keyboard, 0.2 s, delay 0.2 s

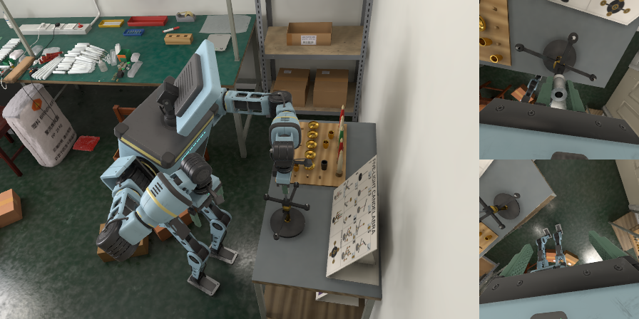R -227 1031 735, 0 100 0, -58 0 -82, 110. L 33 1193 927, 0 100 1, -22 1 -98, 25. Base. Camera 1445, -9 73 67, 99 12 0

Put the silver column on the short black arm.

L> f4 x9
